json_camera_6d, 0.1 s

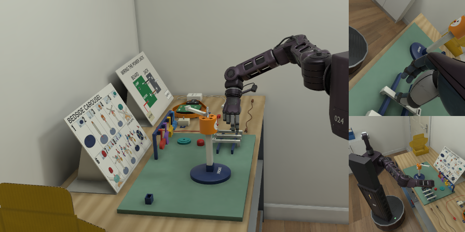R 234 44 1719, 7 94 33, -24 33 -91, 26, tips 13 20 104, 20 59 106, 5 58 105, -8 33 56, -17 33 50. Base. Camera 730, -7 -94 -34
{"arm": {"position": [0.234, 0.044, 1.719], "rotation": [0.969, 0.016, -0.246, -0.237, 0.332, -0.913], "gripper": 0.026, "thumb": [0.013, 0.020, 0.104], "index": [0.020, 0.059, 0.106], "middle": [0.005, 0.058, 0.105], "ring": [-0.008, 0.033, 0.056], "little": [-0.017, 0.033, 0.050]}, "base": [0.000, 0.000, 0.000]}

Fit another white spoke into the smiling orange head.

{"arm": {"position": [0.236, 0.053, 1.722], "rotation": [0.972, 0.012, -0.235, -0.225, 0.340, -0.913], "gripper": 0.026, "thumb": [0.013, 0.020, 0.104], "index": [0.020, 0.059, 0.105], "middle": [0.005, 0.058, 0.104], "ring": [-0.008, 0.033, 0.055], "little": [-0.018, 0.033, 0.049]}, "base": [0.000, 0.000, 0.000]}
